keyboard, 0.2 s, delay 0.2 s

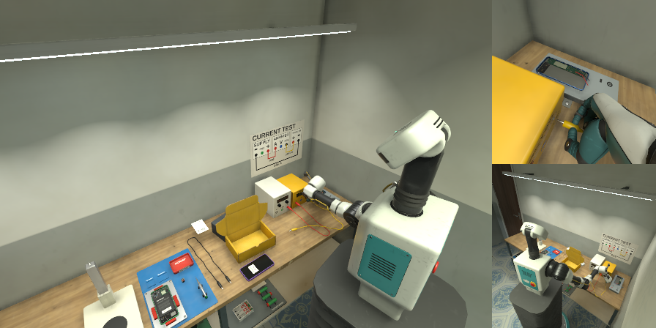R 356 971 1203, -40 91 15, 81 27 51, 0, tips 19 35 106, 19 55 108, 7 45 63, -10 44 55, -23 42 51. Base. Camera 999, -2 50 87, 100 4 0

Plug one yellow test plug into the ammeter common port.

> a2 w3 x1 B 0 0 -0.1
